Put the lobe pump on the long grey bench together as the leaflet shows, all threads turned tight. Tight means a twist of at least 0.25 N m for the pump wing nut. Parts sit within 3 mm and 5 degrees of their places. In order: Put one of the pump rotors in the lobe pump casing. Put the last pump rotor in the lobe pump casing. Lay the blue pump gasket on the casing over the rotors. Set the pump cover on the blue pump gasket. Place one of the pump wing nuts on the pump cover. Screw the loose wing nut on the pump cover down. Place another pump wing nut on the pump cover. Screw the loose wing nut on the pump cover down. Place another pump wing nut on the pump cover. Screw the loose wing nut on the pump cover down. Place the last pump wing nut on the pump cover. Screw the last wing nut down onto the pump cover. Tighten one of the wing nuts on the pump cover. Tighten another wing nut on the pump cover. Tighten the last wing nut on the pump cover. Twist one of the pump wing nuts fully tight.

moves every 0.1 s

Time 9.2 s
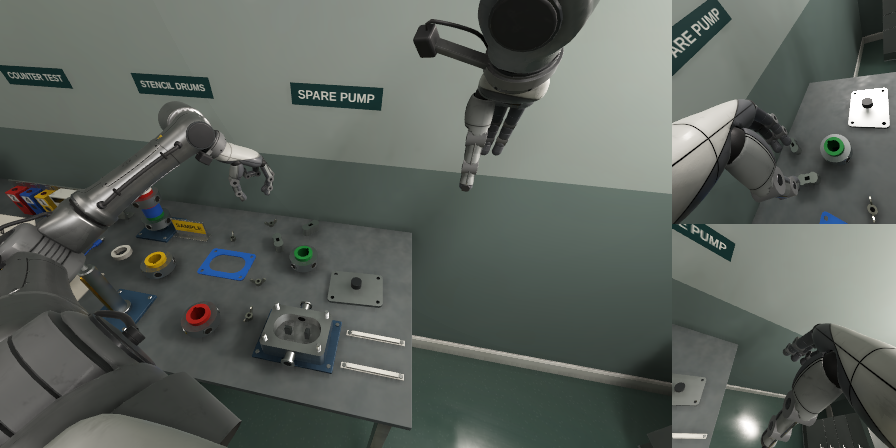C542 R550554346500600500552500585103t509490633i525612635m507613635r489613631e608505273 L446612406500600499417499444044t514480634i526419635m507420635r490457571e382586322 E531541

L505544523501510500500t500499500m500501500
L505544523501510500500i500501500
L505544523501510500500t500494500i500504500m500503500r500500499
L505544523501510500500t500499500i500501500m501500500r499500500
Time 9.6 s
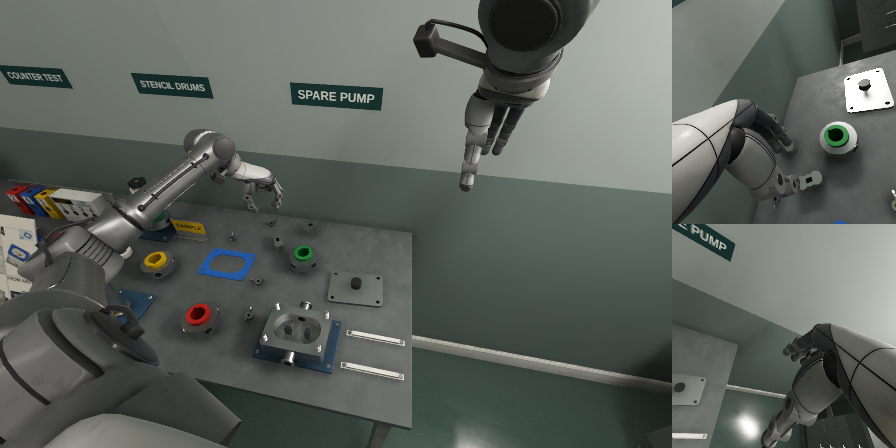C542 R550554346500600500552500585103t509490633i525612635m507613635r489613631e608505272 L448632416500600499410499457039t514477634i526421635m507422635r490457571e392593328 E531541

L504541521501510500500t500497500i500501500m500501500
L504534517501508500500t500502500i500499500m500498500r500500501
L504524512501506500500
L502512506
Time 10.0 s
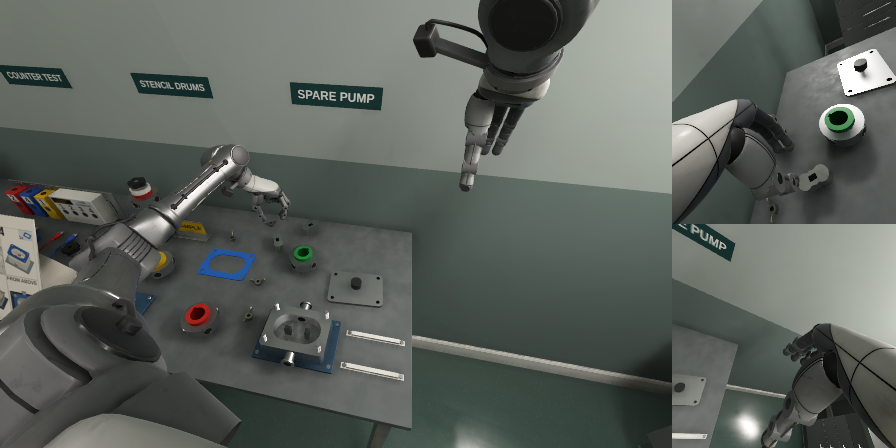C542 R550554345500600500552500585103t509490633i525612635m507613635r489613631e608505272 L450647424500600499405500468038t514476634i526421635m507422635r489457571e403597335 E531541

hold
hold
L500498498501500500500
hold
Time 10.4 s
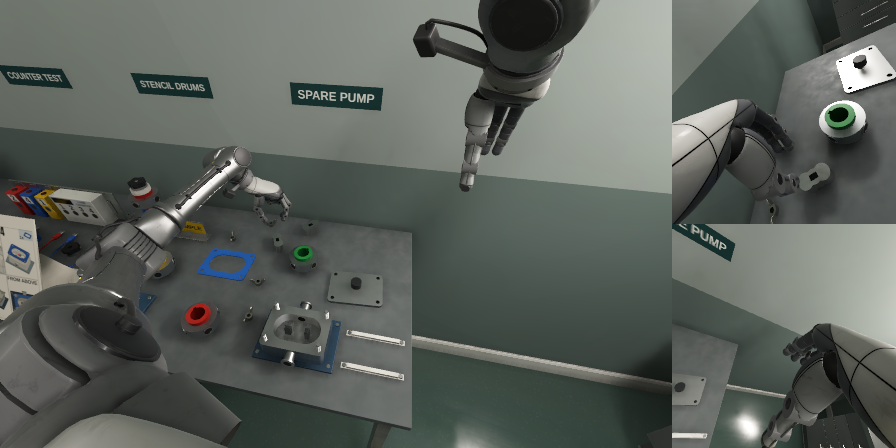C542 R550554345500600500552500585103t509490633i525612635m507613635r489613631e608505272 L450648425500600500405500469039t514477634i526421635m507421635r489457572e404598335 E531541

L501501499
L500510498
L500521498
L500531498500499500500
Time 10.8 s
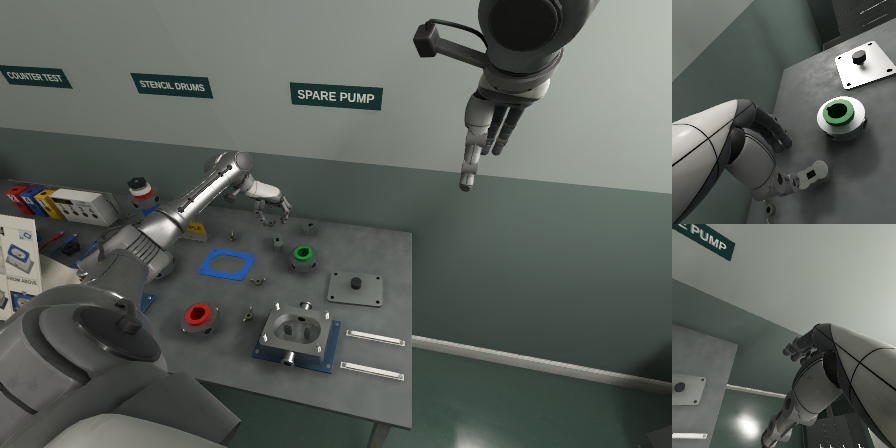C542 R550554346500600500552500585103t509490633i525612635m507613635r489613631e608505272 L450653425500600500405500469039t514477634i526421635m507421635r489457572e405600335 E531541

L500534498
L500534497
L500531497
L501525498
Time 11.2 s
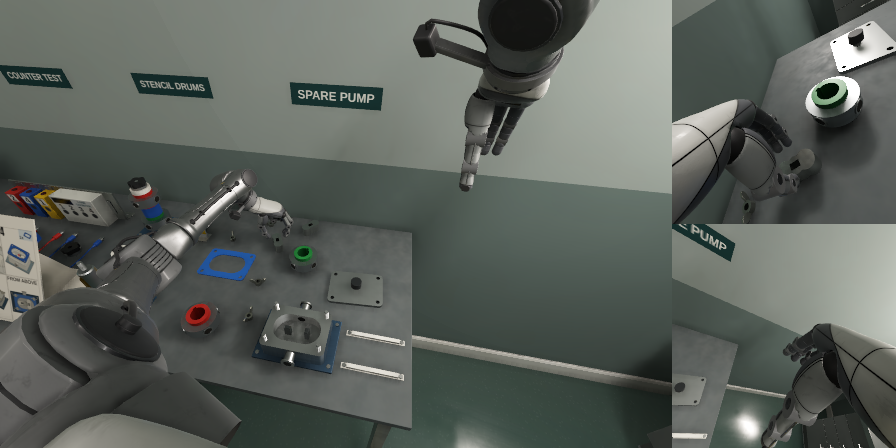C542 R550554345500600500552500585103t509490633i525612635m507613635r489613631e608505272 L450668425500600500405500468039t514477634i526421635m507421635r489457572e410605335 E531541

L501517499
L501508498
hold
L500499498
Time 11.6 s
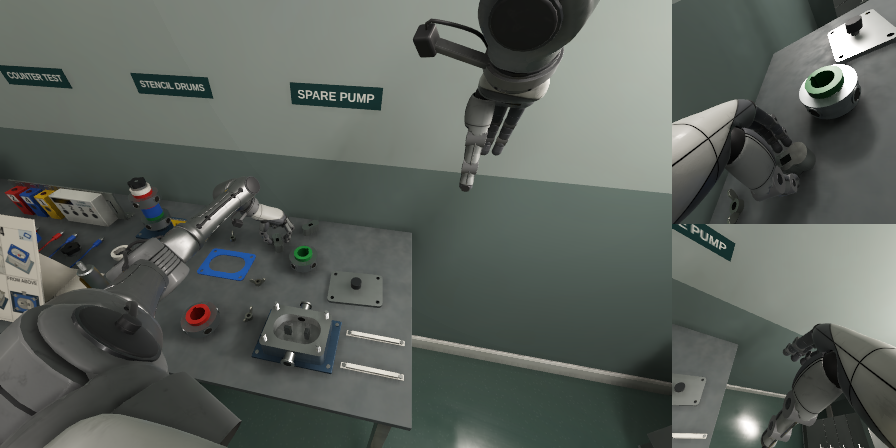C542 R550554345500600500552500585103t509490633i525612635m507613635r489613631e608505272 L450673425500600500405500468039t514477634i526421635m507421635r489457572e412607335 E531541

hold
Lt500499500i500501500m500501500
Lt501496500i500505500m500505500
hold
Lt501496500i500505500m500505500
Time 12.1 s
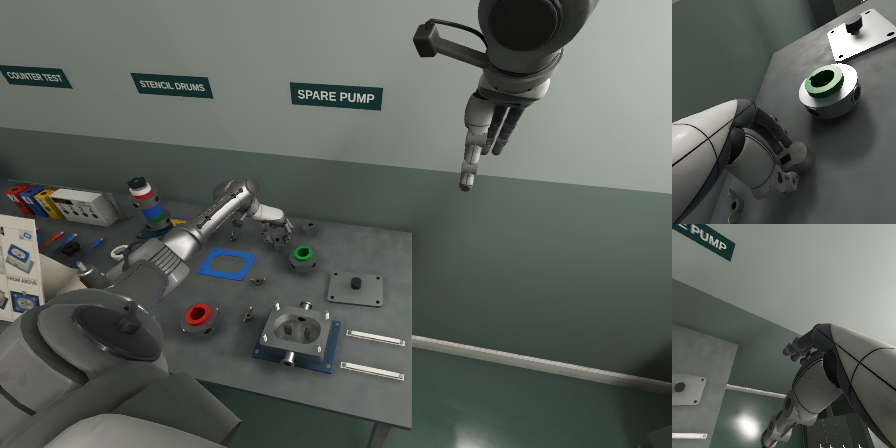C542 R550554345500600500552500585103t509490633i525612635m507613635r489613631e608505272 L450673425500600500405500468032t515474634i526425635m507425635r489457572e412607335 E531541

Lt500497500i500505500m500505500
Lt500497500i500505500m500505500
Lt500497500i500505500m500505500
Lt500500501i500501500m500499500
